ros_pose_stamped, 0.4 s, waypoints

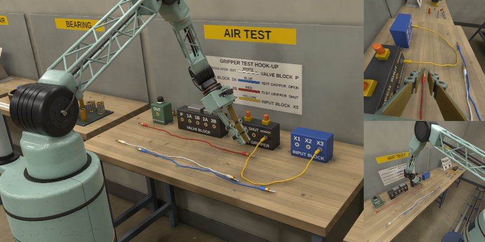R 870 -109 81, -4 -59 -80, -100 7 0, 25. Base. Camera -595 -1039 909, 70 60 -38, 62 -78 -10
pose: {position: {x: 0.8703, y: -0.1089, z: 0.0814}, orientation: {x: 0.646, y: -0.696, z: 0.215, w: 0.228}}
gripper: {position: 0.0246}
base: {forward: 0.0000, left: 0.0000, turn_left: 0.000}

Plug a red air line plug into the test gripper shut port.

pose: {position: {x: 0.8695, y: -0.1092, z: 0.0308}, orientation: {x: 0.648, y: -0.694, z: 0.214, w: 0.227}}
base: {forward: 0.0000, left: 0.0001, turn_left: 0.000}
